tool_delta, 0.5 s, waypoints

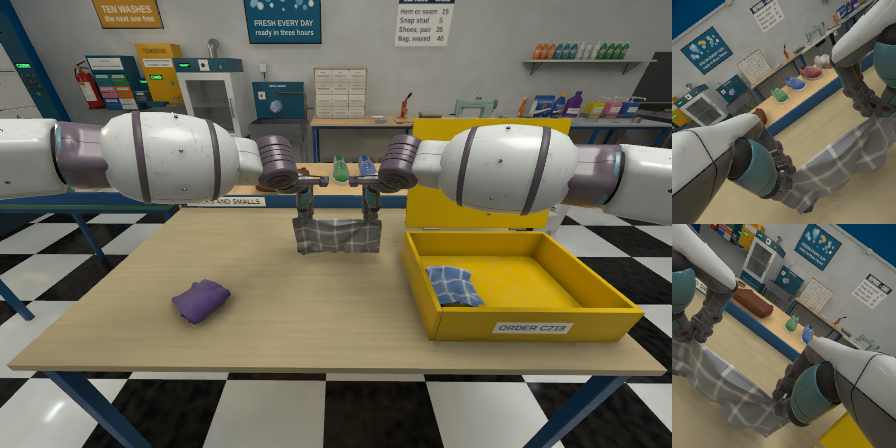R 101 365 645, 0 99 15, -10 -15 98, 0, tips 20 44 154, 33 61 154, 8 61 155. L -90 367 643, 1 99 14, -9 14 -99, 0, tips 20 -47 154, 34 -60 154, 7 -62 155. Base. Head 0 32. Camera 520, 0 52 85, 100 0 0

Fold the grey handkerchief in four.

R501484512496500500500t503527490i497489495m499488493 L500516512504500500500t504472489i496511495m500512494 B500500500 E500500
